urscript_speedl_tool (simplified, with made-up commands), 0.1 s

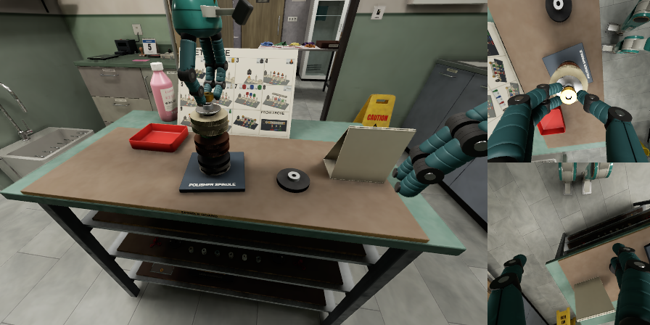R 218 111 95, 0 100 0, -88 0 47, 126, tips 0 -75 146, 12 74 147, -12 74 147. L -69 104 351, -1 100 0, -37 0 -93, 20, tips 0 20 146, 12 -17 146, -12 -17 147. Base. Camera 306, 0 60 80, 100 0 0

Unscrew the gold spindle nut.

right: speedl(in_tool([0.000, 0.000, 0.000, 0.00, 0.00, 0.00]), a=5)
right: rq_move(0)
right: set_thumb([0.000, 0.000, 0.000])
right: set_index([0.000, 0.000, 0.000])
right: set_middle([0.000, 0.000, 0.000])
left: speedl(in_tool([-0.002, 0.001, 0.004, -0.02, -0.02, -1.70]), a=5)
left: rq_move(223)
left: set_thumb([0.000, 0.000, 0.000])
left: set_index([0.000, 0.014, 0.000])
left: set_middle([0.000, 0.015, 0.000])
set_base([0.000, 0.000, 0.00])
